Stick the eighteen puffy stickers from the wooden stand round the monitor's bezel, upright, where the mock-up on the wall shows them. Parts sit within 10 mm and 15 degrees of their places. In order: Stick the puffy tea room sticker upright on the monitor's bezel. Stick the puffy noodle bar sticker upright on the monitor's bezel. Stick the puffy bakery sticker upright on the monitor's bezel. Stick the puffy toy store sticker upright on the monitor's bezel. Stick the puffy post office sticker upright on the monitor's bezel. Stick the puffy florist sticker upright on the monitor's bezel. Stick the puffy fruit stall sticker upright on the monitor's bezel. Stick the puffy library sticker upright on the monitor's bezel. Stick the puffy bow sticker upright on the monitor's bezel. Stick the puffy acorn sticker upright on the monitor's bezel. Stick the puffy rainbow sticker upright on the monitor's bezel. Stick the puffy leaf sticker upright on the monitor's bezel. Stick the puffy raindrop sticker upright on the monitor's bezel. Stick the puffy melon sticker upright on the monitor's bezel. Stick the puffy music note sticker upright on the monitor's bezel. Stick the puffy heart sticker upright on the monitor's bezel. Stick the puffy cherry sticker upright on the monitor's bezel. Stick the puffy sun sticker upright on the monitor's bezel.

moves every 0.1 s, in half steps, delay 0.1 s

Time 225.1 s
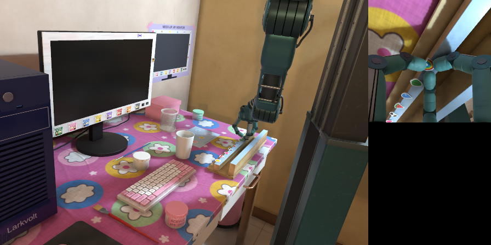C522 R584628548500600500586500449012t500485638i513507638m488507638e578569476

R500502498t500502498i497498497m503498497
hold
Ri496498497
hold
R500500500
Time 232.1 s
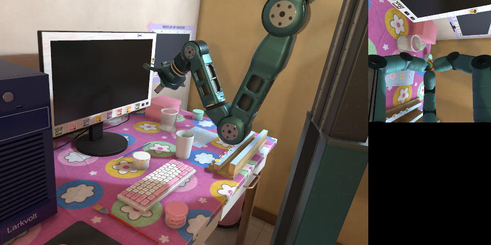C522 R484559506475539589555431546013t500485636i513507637m488507637e543577446

R411448441530462489500
R412446439530462489500
R412448437530464489500
R414448437531466487500
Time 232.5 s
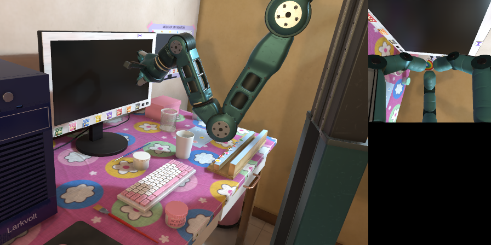C522 R463547493453522585536417541013t500485636i513507637m488507637e533574442

R414448437531466487500
R412448437531466487500
R412448439533466488500
R413452445533466488500
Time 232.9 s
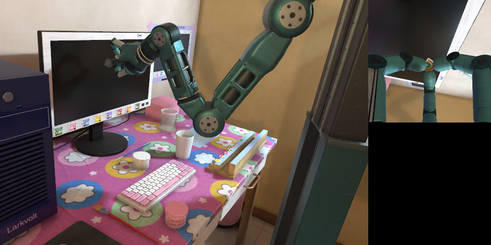C522 R444536478434508575519406527013t500485636i513507637m488507637e521568438

R415458454531468487500
R422466473528474489500
R430476493524478490500
R444486508520482491500
